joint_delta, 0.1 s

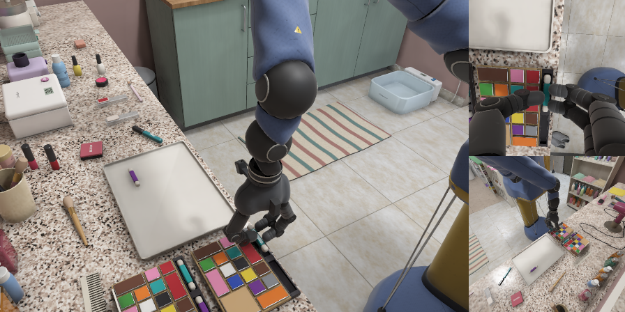R joints -37 135 23 128 -54 12 -10, 585 -392 32, -1 -5 -100, -97 25 0, 5, tips 0 -15 159, 15 12 160, -15 12 160. Torso joints 537. Base. Camera 966 -56 667, -53 -56 -64, -73 68 0

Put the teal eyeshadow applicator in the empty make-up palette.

R494501500500503495502495t500506496i500496497m500496497 B500500500
